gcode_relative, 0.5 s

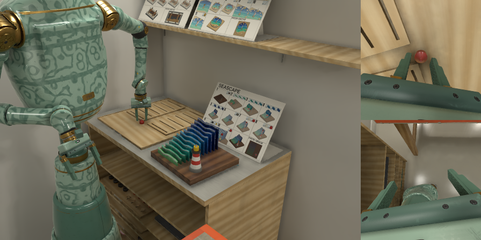R 249 -142 1034, 49 -1 -87, -1 -100 0, 110. L -29 520 921, 0 0 -100, -74 -67 0, 41. Base. Camera 1094 -833 1707, -49 77 -41, 84 54 1

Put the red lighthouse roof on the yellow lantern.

T2 G91 G1 X0.0 Y0.0 Z-16.9
